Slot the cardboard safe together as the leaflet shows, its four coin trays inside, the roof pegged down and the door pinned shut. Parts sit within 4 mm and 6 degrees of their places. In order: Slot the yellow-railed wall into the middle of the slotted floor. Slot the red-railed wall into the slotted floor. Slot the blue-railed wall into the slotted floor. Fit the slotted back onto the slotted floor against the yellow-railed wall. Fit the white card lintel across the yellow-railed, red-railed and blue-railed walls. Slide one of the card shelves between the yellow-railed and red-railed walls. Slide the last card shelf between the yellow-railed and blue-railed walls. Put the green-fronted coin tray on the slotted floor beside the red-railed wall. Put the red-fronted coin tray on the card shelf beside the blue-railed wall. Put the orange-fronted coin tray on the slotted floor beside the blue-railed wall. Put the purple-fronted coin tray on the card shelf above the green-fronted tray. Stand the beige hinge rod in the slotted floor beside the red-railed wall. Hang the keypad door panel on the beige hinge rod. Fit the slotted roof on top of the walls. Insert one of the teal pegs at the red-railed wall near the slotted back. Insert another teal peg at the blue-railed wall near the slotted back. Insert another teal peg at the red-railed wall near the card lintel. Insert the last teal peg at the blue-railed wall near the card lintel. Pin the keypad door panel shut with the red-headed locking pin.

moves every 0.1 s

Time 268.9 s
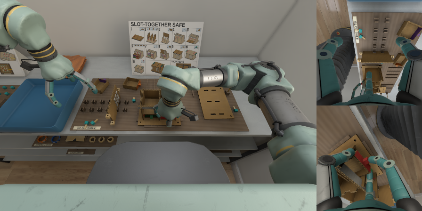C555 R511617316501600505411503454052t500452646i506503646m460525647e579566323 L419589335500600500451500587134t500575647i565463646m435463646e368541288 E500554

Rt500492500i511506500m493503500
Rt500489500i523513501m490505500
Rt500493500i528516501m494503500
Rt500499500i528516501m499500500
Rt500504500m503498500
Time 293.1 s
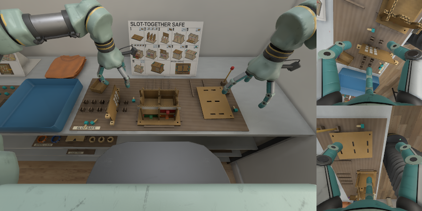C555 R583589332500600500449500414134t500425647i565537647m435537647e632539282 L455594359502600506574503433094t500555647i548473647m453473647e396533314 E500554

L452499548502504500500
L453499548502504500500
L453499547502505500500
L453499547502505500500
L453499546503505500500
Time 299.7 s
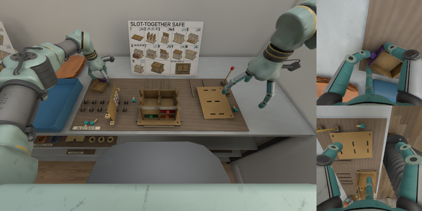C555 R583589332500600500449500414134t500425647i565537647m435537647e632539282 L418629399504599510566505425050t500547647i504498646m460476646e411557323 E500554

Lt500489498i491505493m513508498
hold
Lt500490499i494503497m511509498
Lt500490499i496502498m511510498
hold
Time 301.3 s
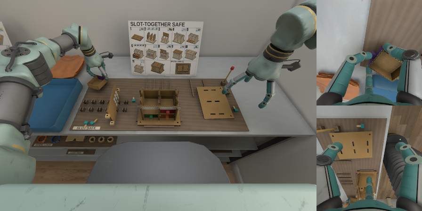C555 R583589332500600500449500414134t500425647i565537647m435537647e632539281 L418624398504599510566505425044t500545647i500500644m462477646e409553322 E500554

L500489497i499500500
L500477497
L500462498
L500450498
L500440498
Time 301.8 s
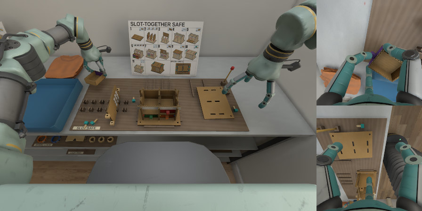C555 R583589332500600500449500414134t500425647i565537647m435537647e632539281 L418613398504599510566505425044t500545647i500500644m462477646e408547322 E500554

L501436497499499500500m509513497
L502434494499497500500
L506438490500493500500
L512454480500483500500
L519473471501474501500e477486486
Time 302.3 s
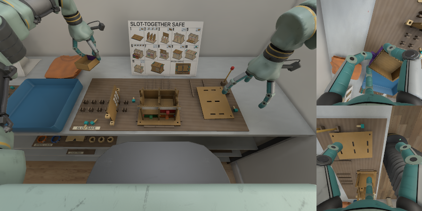C555 R583589332500600500449500414134t500425647i565537647m435537647e632539281 L420587396503599510572505431044t500546647i500500644m462477646e406531320 E500554

L524487464501467501500
L529493459501461501500
L532496454501456500500
L536498450501451500500
L538499447502449500500
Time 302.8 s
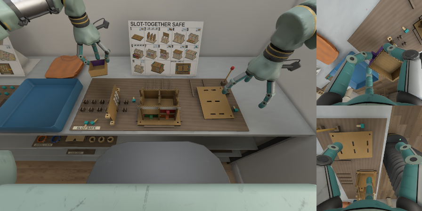C555 R583589332500600500449500414134t500425647i565537647m435537647e632539282 L432584379495599511598507481044t500546647i500500644m462478646e396529313 E500554

L539499446502447501500
L540499446501447501500
L539499446501446501500e511506509
L539499446501446500500i501500500m510511497
L539500446501446500500
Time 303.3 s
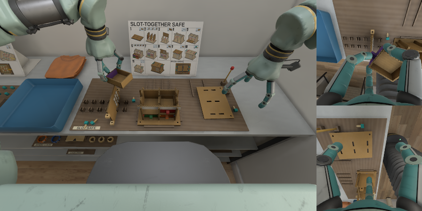C555 R583589332500600500449500414134t500425647i565537647m435537647e632539282 L449584356486599507582508556044t500546647i500500644m462477646e397530314 E500554

L539499447500447501500
L538499447499447501500
L538499447499447501500
L538499447498446501500
L538499447498446501500e531533518
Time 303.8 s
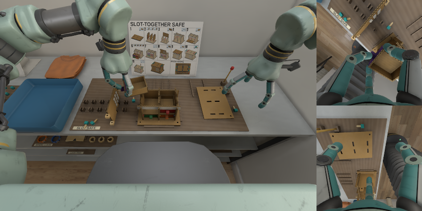C555 R583589332500600500449500414134t500425647i565537647m435537647e632539282 L465584333484599494518508598044t500546647i501500644m462477646e407536321 E500554

L537499446498446502500
L537499446498446502500
L537499446498447502500
L536501447499447501500
L534509450499450501500
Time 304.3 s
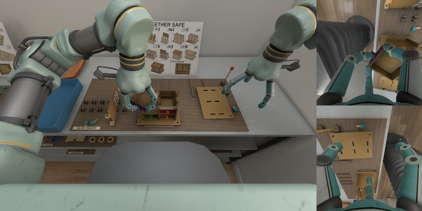C555 R583589332500600500449500414134t500425647i565537647m435537647e632539282 L482584309491598482443510581044t500546647i501500644m462477646e423554327 E500554

L530520456499455501500e535549502
L520536469499469501500e516542497
L510550483499483500500e495532493
L502557493e484529490
L499556498
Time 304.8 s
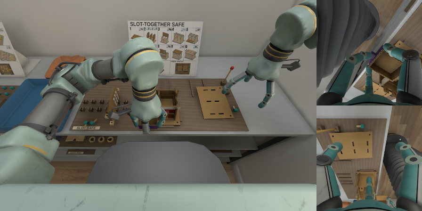C555 R583589332500600500449500414134t500425647i565537647m435537647e631539282 L490600297499598479414509550044t500546647i501500644m462477646e429571326 E500554

L499545501
L499533503
L500518503
L499508502
L499501500
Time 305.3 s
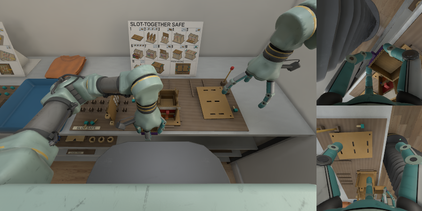C555 R583589332500600500449500414134t500425647i565537647m435537647e632539282 L491614298499598479414510550044t500546647i501500644m462477646e426578323 E500554

hold
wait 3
L499499500
hold
hold
hold
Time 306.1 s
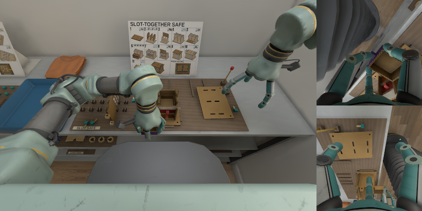C555 R583589332500600500449500414134t500425647i565537647m435537647e632539282 L490614299499598479414510550044t500546647i501500644m462477646e426578323 E500554

L499498501499500501500
L499498503499500502500
L499498507
L499499509
L499499512501500500500
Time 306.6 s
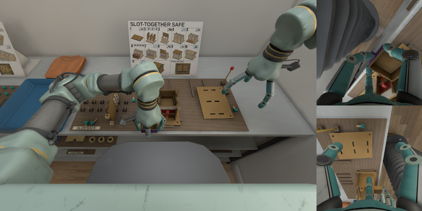C555 R583589332500600500449500414134t500425647i565537647m435537647e632539282 L490614301497598478414509550044t500546647i501500644m462477646e426577324 E500554

L499500514503499500500
L499501518505499500500
L499502522506500500500
L499503524507500500500
L499503524507500500500
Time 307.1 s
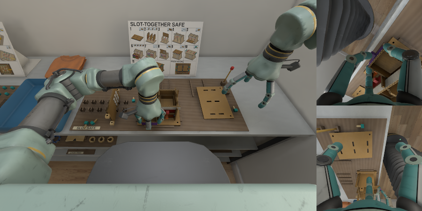C555 R583589332500600500449500414134t500425647i565537647m435537647e632539282 L490615311497599485414505550044t500546647i501500644m462477646e424574324 E500554

L500502519
L500501514
L499500508
hold
hold
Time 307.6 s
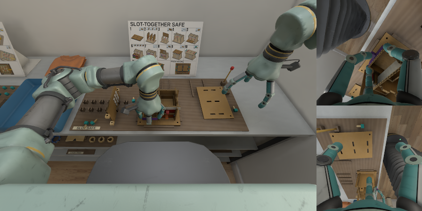C555 R583589332500600500449500414134t500425647i565537647m435537647e632539282 L491616316497599488414504550044t500546647i501500644m462477646e424572325 E500554

hold
Lt500492499m508508499
Lt500497500m502503500
Lt500501500m499500500
Lt500502500i502499500m498500500
Lt500503500i503498500m497499500
Lt500504500i505497500m496499500
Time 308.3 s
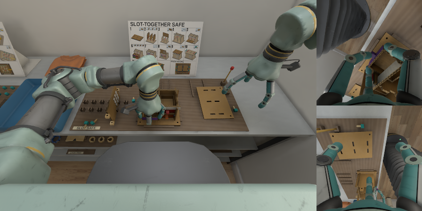C555 R583589332500600500449500414134t500425647i565537647m435537647e632539282 L491616316497599488414504550049t500548647i502499643m460475646e424572325 E500554

Lt500512500i520488502m489495500
Li528483503
Lt500505500i532481503m495498500
Lt500497500i526485501m501501500
L499499497t500494500m504503500
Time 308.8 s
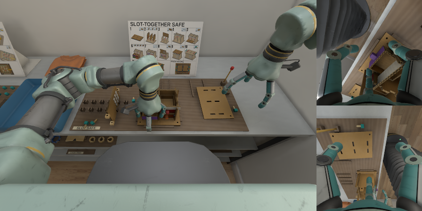C555 R583589332500600500449500414134t500425647i565537647m435537647e632539282 L491616316497599488414504550087t500558647i536479647m451472646e424572325 E500554

L499499488500501499500t500493500m505503500
L499499479501504499500
L499499473502518498500
L499500472503534497500
L499501475504547497500
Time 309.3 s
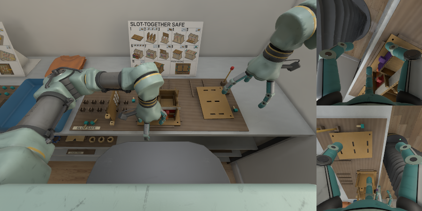C555 R583589332500600500449500414134t500425647i565537647m435537647e632539282 L491616308498600491424504565085t500551647i543475646m456475646e424572325 E500554

L498501478504553496500
L498501480504553496500
L498501482504549496500
L498500485504539497500
L498500489503529498500
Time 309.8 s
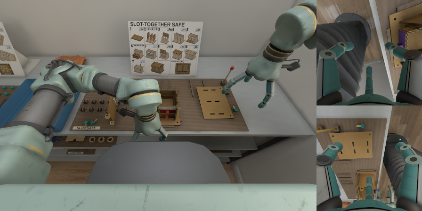C555 R583589332500600500449500414134t500425647i565537647m435537647e632539282 L490617300499600499488501599085t500551647i543475646m456475646e426565327 E500554

L499499494501516499500e501499500
L499499497500507499500t500504500i504497500m496498500
L499499502t500512500i512493500m489494500
L499499507t500520500i518490500m482490500
L499499510500500500500t500517500i517490500m483490500
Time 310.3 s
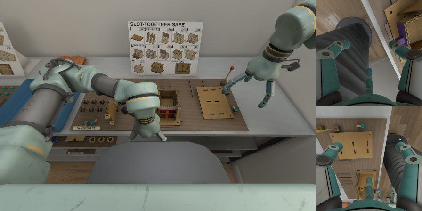C555 R583589332500600500449500414134t500425647i565537647m435537647e632539282 L490617300500600500502500600109t500563647i554469647m446469647e426565327 E500554

L499499511t500512500
L499499511
L499499510i502499500
L499499507
Lt500500499
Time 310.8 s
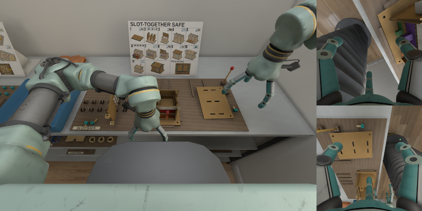C555 R583589332500600500449500414134t500425647i565537647m435537647e632539282 L490617305500600499502501600134t500575647i565462647m435463647e424564326 E500554

hold
hold
R503501508500507500500t500504500i498499499m503499499 L499495490
R507503519500514500500t500512500i491495499m509495499 L499489483
R513506534500524500500i491494500m510494500 L500473482
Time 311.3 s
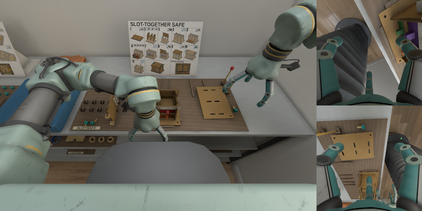C555 R584590335500600500443500418125t500430647i561535647m439535647e631540283 L490616303500600500502500600134t500575646i565462647m435463647e425563327 E500554

R517509544500531500500t500508500i490494500m510494500 L499458487
R521511553500538500500t500505500i490494500m511494500 L496446494500499500500
R523512556500540500500t500504500i490494500m510494500 L490442500500498500500
R522511555501540499500t500506500i490494500m511494500 L477448508500496500500
R520510551501537499500t500507500i490494500m511494500 L462459516500493500500
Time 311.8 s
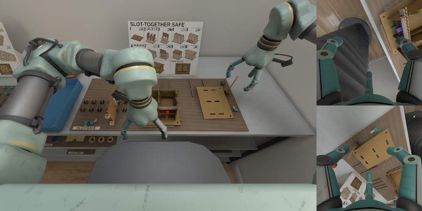C555 R593595357499600499409499458093t500441647i546526647m455526647e624542293 L487596301500600500500500600134t500575646i565462647m435463647e424549328 E500554

R515507541501530499500t500508500i490494500m510494500 L450474521500490500500
R511504530501522499500t500509500i490494500m510494500 L444486524500488500500
R506501516501512499500t500509500i489494500m510494500 L441494525500488500500
Rt500511500i489494500m510494500 L441498526500488500500
Rt500512500i489494500m510494500 L441499526500488500500
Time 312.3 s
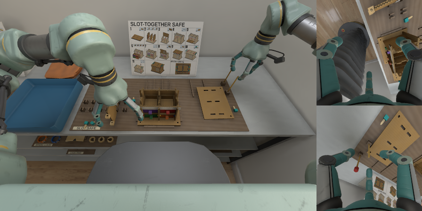C555 R599597369500600500401500487060t500455647i530517647m470517647e618544301 L465589312501600500484500599134t500575646i565462647m435463647e396544316 E500554

Rt500512500i489494500m510494500 L442499526500488501500
Rt500512500i489494500m510494500 L441499527500487501500
R499499499t500512500i495497500m505497500 L441499527500487501500
Rt500512500i496497500m504497500 L441499527501488500500
R499499499500501500500t500502499i497498499m503498499 L442499526501488500500
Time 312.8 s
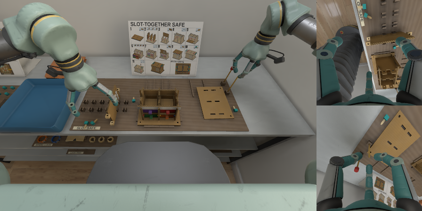C555 R599598369500600500401500487029t500474647i518511647m482510647e618544301 L440589325500600499466501594134t500575646i565462647m435463647e376543298 E500554

Rt500503498i492495497m508496497 L445499524501489500500
Rt500501500i499499500m501500500 L450499522500490501500
Rt500505499i496498498m503498498 L461499517500492501500
Rt500507498i494497497m505497497 L472499512500494501500
Rt500501501i502502501m498501501 L484499507
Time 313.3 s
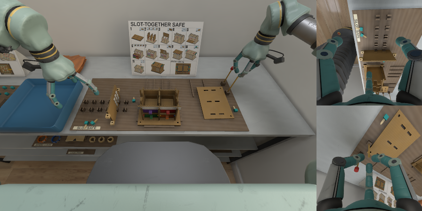C555 R599597369500600500401500488016t500480645i512507644m488507644e618544301 L420589334500600499453501588134t500575646i565462647m435463647e368542288 E500554

Rt500498501i502501501m498501501
Rt500501500i499499500m502499500
Rt500500501i502501501m499501501
Rt500503499i498499499m503498499
Rt500501501i504503502m496502502
hold
R501498499 L501499499
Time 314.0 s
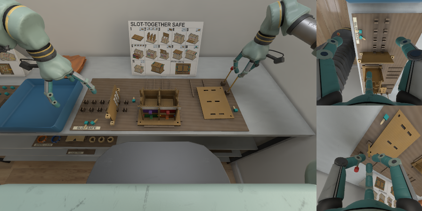C555 R599598369500600500401500488019t500481646i515509646m485508646e618544301 L418589335500600500452500588134t500575646i565462647m435463647e368542288 E500554

L502499499
R501499499i501500500
hold
hold
hold
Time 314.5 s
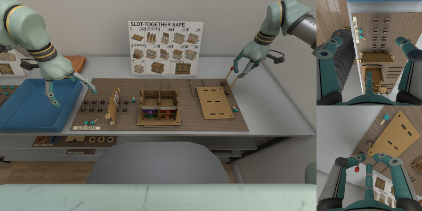C555 R599598369500600500401500488022t500481647i516509647m484509647e618544301 L419589335500600500452500588134t500575646i565462647m435463647e368542288 E500554

R500505498500499500500
R499512498t500504500i496498500m504498500
R499516498t500505500i495497500m505497500
R499515499t500505500i495497500
R500510499t500505500i495497500m505497500
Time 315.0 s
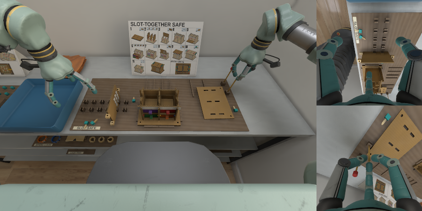C555 R599603369500600500401500487011t500487647i512507647m488507647e618547301 L419589335500600500452500588134t500575646i565462647m435463647e368542288 E500554

Rt500505500i495497500m505497500
Rt500505500i495497500m505497500
Rt500505500i495497500m505497500
Rt500502499i497498498m503498498
Rt500506496i491495494m508495494
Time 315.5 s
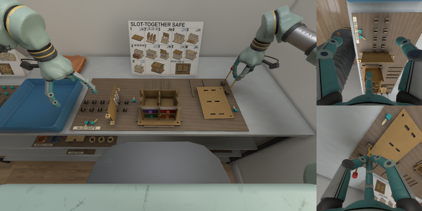C555 R599604369500600500401500487003t500491647i508505648m492504648e619547301 L419589335500600500452500588134t500575646i565462647m435463647e368542288 E500554

Rt500510494i487492491m513493491
R500497499t500511494i486492491m515492491
R500490499m514493491
R500482499
R499477499
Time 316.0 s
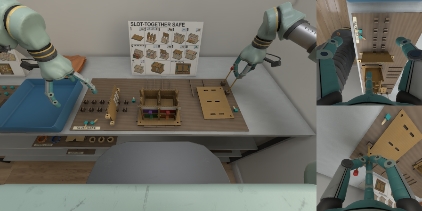C555 R599600369500600500401500487001t500492646i507504647m493504646e618546301 L419589335500600500452500588134t500575646i565462647m435463647e368542288 E500554

R499478498
R500484498
hold
hold
hold
hold
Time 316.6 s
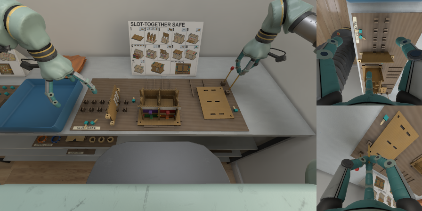C555 R599596369500600500401500487001t500492646i507504647m493504646e618543301 L419589335500600500452500588134t500575646i565462647m435463647e368542288 E500554

R499488499
R499476499
R500460499
R500448498
R499439498
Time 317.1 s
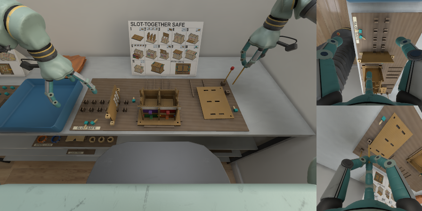C555 R599582369500600500401500487001t500492646i507504647m493504646e617536301 L419589335500600500452500588134t500575646i565462647m435463647e368542288 E500554

R496436497
R483444492
R467456486
R452474480
R443487476
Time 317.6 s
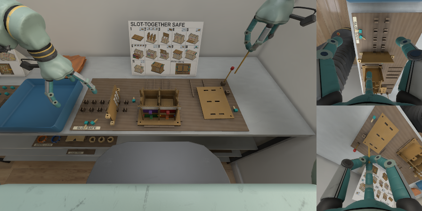C555 R588563365500600500401500487001t500492646i507504647m493504646e613524301 L419589335500600500452500588134t500575646i565462647m435463647e368542288 E500554

R439496474
R437499474
R437499474
R437499474
R438499474
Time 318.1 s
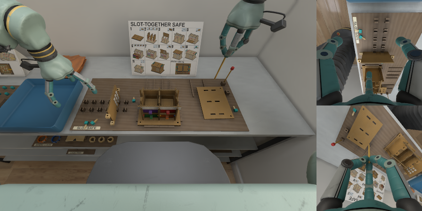C555 R561563355501600500401501487001t500492646i507504647m493504646e609524306 L419589335500600500452500588134t500575646i565462647m435463647e368542288 E500554

R438499474
R438499474499500501500
R438499474
R438499474
R438499474
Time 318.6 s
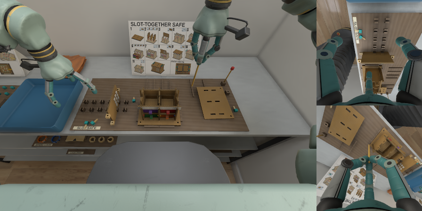C555 R533563344500600499401500487001t500492646i507504647m493504646e596525315 L419589335500600500452500588134t500575646i565462647m435463647e368542288 E500554

R438499474
R438499474500501501500
R438499474e447508519
R439499474
R439499474
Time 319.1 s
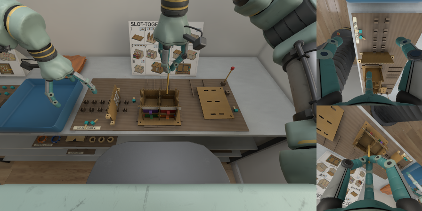C555 R506563334500600499401500488001t500492646i507504647m493504646e574527323 L419590335500600500452500588134t500575646i565462647m435463647e368542288 E500554

R439499474i487491491m513493492
R438500474
R441504475499500501500
R453521479
R468539485
